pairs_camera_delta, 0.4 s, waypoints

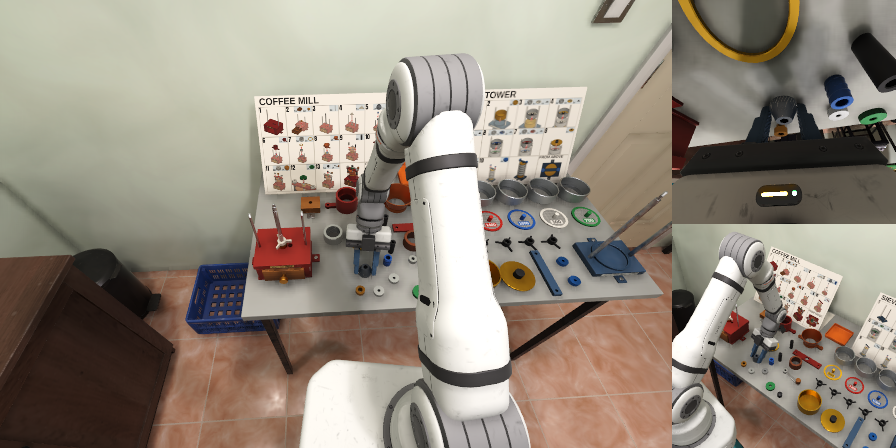R 78 121 821, -4 92 38, 100 7 -7, 36. Base. Camera 731, 0 -63 -78

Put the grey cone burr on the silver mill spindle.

position x=-63 y=-98 z=-116 rotation rx=-0.2 ry=-1.9 rz=-1.9 grip=-9 | base forward=+0 left=+0 turn_left=+0.0
